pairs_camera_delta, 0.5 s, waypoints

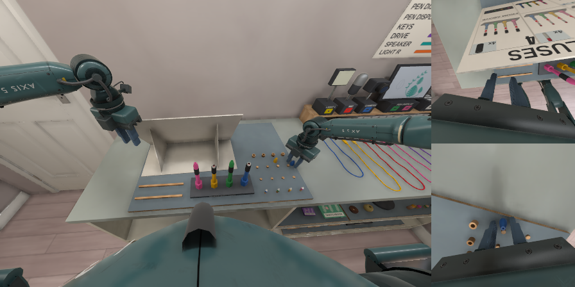R 352 86 656, 0 70 72, 56 59 -58, 28. L -271 -11 464, -1 69 72, 96 21 -19, 28. Base. Head -4 46. Camera 557, 0 -70 -71

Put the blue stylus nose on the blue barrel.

R: position x=+0 y=+0 z=+0 grip=-28 | base forward=+0 left=+0 turn_left=+0.0 | head pan=+0.1 tilt=+0.0
